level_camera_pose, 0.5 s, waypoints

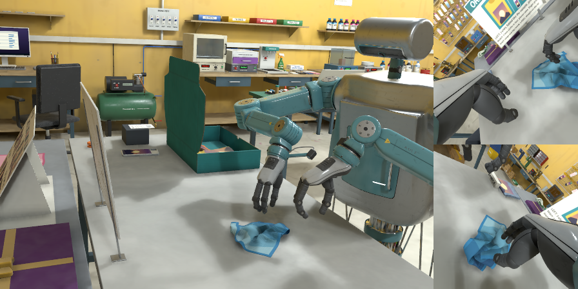R 169 486 1129, 0 100 0, -60 0 -80, 37, tips 15 21 124, 21 73 126, 4 73 125. L 253 419 958, 0 100 1, 95 0 30, 36, tips 15 -21 124, 21 -72 125, 4 -72 125. Base. Camera 568, 1 27 96, 100 -5 0
R542621532500600500440500420037t500500500i500500500m500500500 L563605489500600501595500530036t500500500i500500500m500500500 B500500500

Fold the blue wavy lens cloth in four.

R529614550500600500429500430036t500500501 L549611493500600500594500534036i500501500
